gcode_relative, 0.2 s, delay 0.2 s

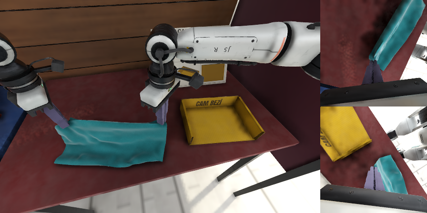R 414 -6 123, -1 0 -100, -84 54 1, 2. L 400 329 124, -1 0 -100, -79 -62 1, 2. Base. Head 0 49. Camera 148 0 496, 66 0 -75, 0 -100 0

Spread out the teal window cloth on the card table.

T1 G91 G1 X29.1 Y0.1 Z-26.4 A0.0 B0.0 C0.0 S0.0
T2 G91 G1 X28.5 Y0.0 Z-25.5 A0.0 B0.0 C0.0 S0.0
